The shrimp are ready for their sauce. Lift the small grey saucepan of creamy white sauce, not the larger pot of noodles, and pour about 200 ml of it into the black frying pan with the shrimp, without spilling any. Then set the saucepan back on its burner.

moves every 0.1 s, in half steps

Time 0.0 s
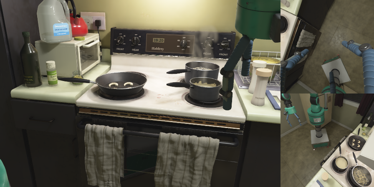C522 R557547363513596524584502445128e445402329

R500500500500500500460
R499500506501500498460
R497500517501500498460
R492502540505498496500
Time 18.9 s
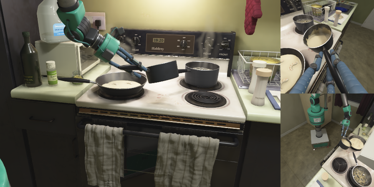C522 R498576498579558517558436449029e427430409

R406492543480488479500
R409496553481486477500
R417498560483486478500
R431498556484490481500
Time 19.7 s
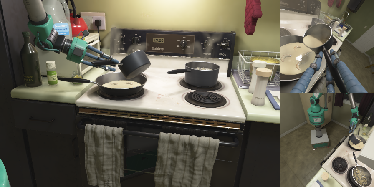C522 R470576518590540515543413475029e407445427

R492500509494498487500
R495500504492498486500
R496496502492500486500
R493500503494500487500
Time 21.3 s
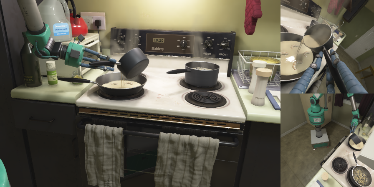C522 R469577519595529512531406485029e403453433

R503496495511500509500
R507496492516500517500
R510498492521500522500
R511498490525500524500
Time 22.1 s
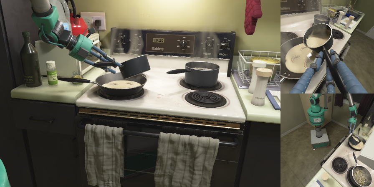C522 R472578517578556526562433459029e411437419

R506506494525500524500
R506510494524502526500
R509508494524502526500
R519508481523504523500e531474468
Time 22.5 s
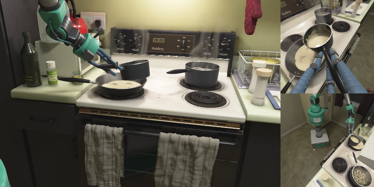C522 R474581515565566537574455449029e417431411

R531506468521506520500e534478467
R549504455517508515500e537482466
R562504444511510509500
R575498445507512504500
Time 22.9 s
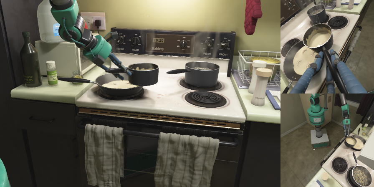C522 R485582505560570540575470441029e425427404

R583494448504514500500
R590496456503516499500
R594494468502514497500
R596494484502514497500
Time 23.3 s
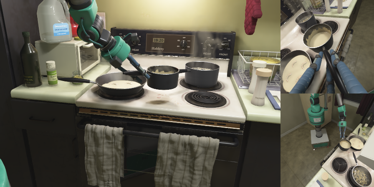C522 R506582496563570534569471433029e434426400

R595494494502514497500
R595496509502514497500
R597498521502514497500
R597504533502514497500
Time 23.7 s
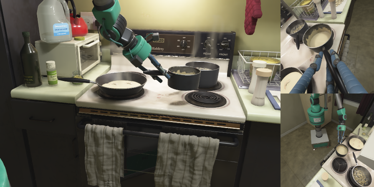C522 R527582499566570527561471426029e444430404

R595510544502512497500
R586520550500510496500
R577526551502510497500
R558532547503508495500
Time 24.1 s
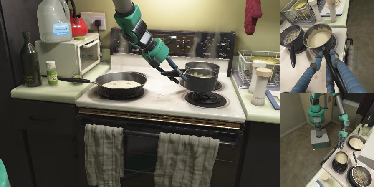C522 R545588509568571521554471421029e455441414

R544534539503506495500
R528534527
R516532517
R505528508
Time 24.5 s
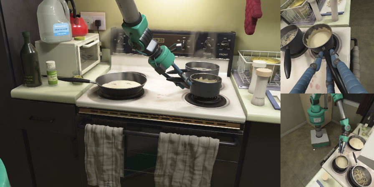C522 R551596514569570520552471420029e460451420

R498524503
R497518501
R500510500
R500506500
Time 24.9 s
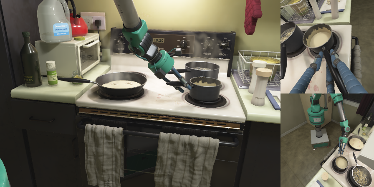C522 R551600514569570520553471420029e460454422

hold
hold
hold
hold
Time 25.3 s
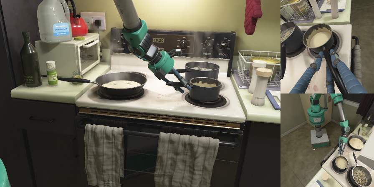C522 R551600514569570520553471420029e460455422

R500498500500502500540
R500498500500502500540
R500500500498500499540
R500500500499500497540
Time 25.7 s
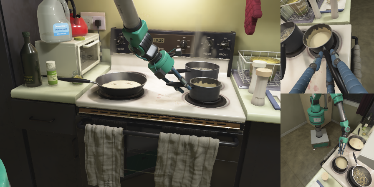C522 R551600515569570519552471420038e460455422

R500500500500500500540
R498500499500500500528
hold
hold
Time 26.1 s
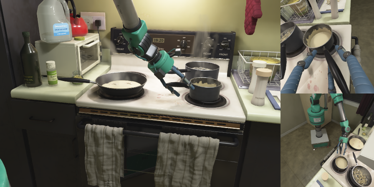C522 R551600515569570519552471420076e460455423

R497494498
R489482498
R477460500
R465438500
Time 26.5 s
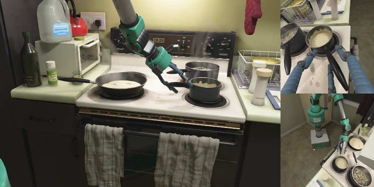C522 R547594514569570519552471420076e458452421

R453422497
R447414496
R445416495
R444420492
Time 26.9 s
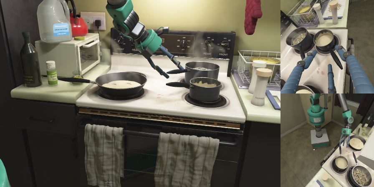C522 R536576513569569520552471420076e449438414

R453436493499500502500
R470456496
R485480498
hold
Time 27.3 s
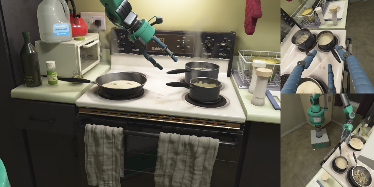C522 R530568512569570520552471420076e444431409

hold
R502498501
hold
hold
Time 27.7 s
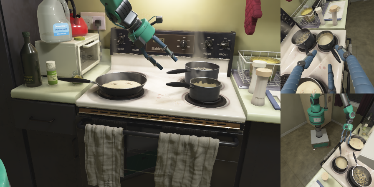C522 R530568513569570519552471420076e444431409

hold
hold
hold
hold
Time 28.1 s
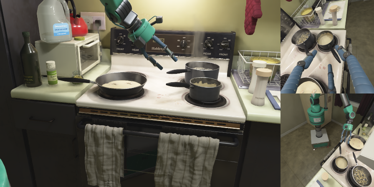C522 R530568513569570519552471420076e444431409

hold
hold
hold
hold
